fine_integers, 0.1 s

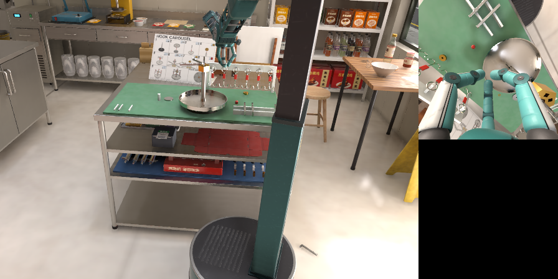R 282 -473 1037, -11 7 -99, 81 59 -5, 12, tips 0 -16 151, 11 7 150, -12 7 150. Base. Camera -189 1199 1558, 27 -83 -49, -94 -33 4
28232,-47285,103737,-13693,-26854,-179,1174,0,-1567,15058,1139,657,14969,-1186,685,14970,0,0,0

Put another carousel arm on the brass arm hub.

22474,-47199,100931,-14581,-26051,-572,2243,0,-1946,15246,1719,989,15268,-1666,1015,15268,0,1,-1
